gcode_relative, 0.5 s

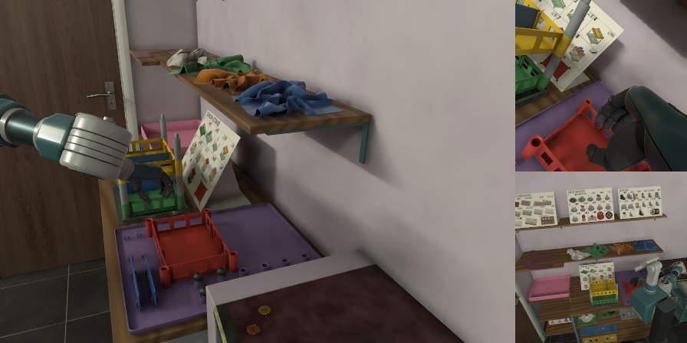R 436 -189 170, 26 4 -97, 97 -2 26, 31, tips 15 24 124, 21 70 125, 3 70 125, -12 70 121, -27 72 109. Base. Camera -66 -1144 679, 64 67 -38, 73 -69 1

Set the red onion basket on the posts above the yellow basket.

G91 G1 X-31.5 Y-53.9 Z-64.9 A-1.7 B-5.6 C-13.0 S30.8
